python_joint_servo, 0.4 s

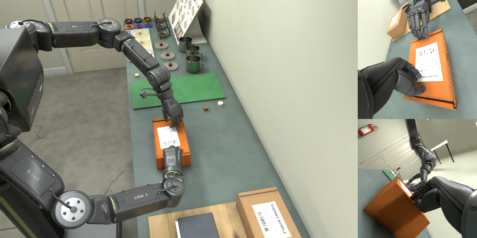R joints 38 32 -51 61 -37 63 64, 543 -97 81, 23 71 -66, -6 69 72, 0, tips 13 43 99, 22 41 105, 3 39 104, -10 38 102, -23 40 92. L joints 77 29 -98 83 79 -49 1, 551 58 94, -10 17 -98, -56 81 19, 20, tips 13 -23 105, 18 -56 105, 3 -56 105, -10 -56 102, -23 -58 92. Torso joints 831. Base. Camera 487 -756 889, 9 72 -69, 99 -14 -2
right.servo_j([0.661, 0.567, -0.882, 1.058, -0.651, 1.092, 1.109])
right.gripper.move(0.000)
right.move_thumb(0.013, 0.043, 0.099)
right.move_index(0.022, 0.041, 0.105)
right.move_middle(0.003, 0.039, 0.104)
right.move_ring(-0.010, 0.038, 0.102)
right.move_little(-0.023, 0.040, 0.092)
left.servo_j([1.352, 0.500, -1.708, 1.452, 1.381, -0.859, 0.024])
left.gripper.move(0.020)
left.move_thumb(0.013, -0.023, 0.105)
left.move_index(0.018, -0.056, 0.105)
left.move_middle(0.003, -0.056, 0.105)
left.move_ring(-0.010, -0.056, 0.102)
left.move_little(-0.023, -0.058, 0.092)
torso.move(0.831)
base.move(0.000, 0.000, 0.000)

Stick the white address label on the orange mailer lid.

right.servo_j([0.662, 0.558, -0.885, 1.039, -0.654, 1.097, 1.101])
right.gripper.move(0.001)
right.move_thumb(0.009, 0.037, 0.102)
right.move_middle(0.004, 0.039, 0.104)
left.servo_j([1.333, 0.362, -1.700, 1.314, 1.375, -0.862, 0.029])
left.gripper.move(0.019)
left.move_index(0.018, -0.055, 0.106)
left.move_middle(0.003, -0.056, 0.106)
